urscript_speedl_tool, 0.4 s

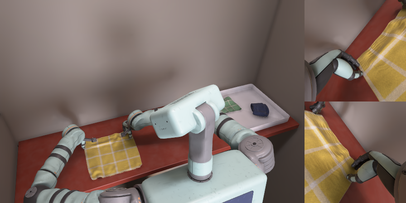R -131 935 879, -1 100 0, -51 0 86, 24, tips 13 21 105, 18 57 106, 3 58 105. L -345 935 812, 0 100 1, 25 1 -97, 14, tips 13 -27 105, 18 -54 105, 3 -52 105. Base. Camera 947, -1 63 77, 100 1 0

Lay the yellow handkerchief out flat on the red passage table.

speedl(in_tool([0.002, -0.002, -0.031, 0.00, 0.00, -0.01]), a=5) # right
rq_move(172) # right
set_thumb([-0.002, -0.003, -0.001]) # right
set_index([0.000, 0.000, 0.000]) # right
set_middle([0.003, 0.001, -0.002]) # right
speedl(in_tool([0.000, 0.004, -0.031, 0.00, 0.00, 0.00]), a=5) # left
rq_move(203) # left
set_thumb([0.000, 0.000, 0.000]) # left
set_index([0.000, 0.002, 0.000]) # left
set_middle([0.000, 0.000, 0.000]) # left
set_base([0.000, 0.000, 0.000])
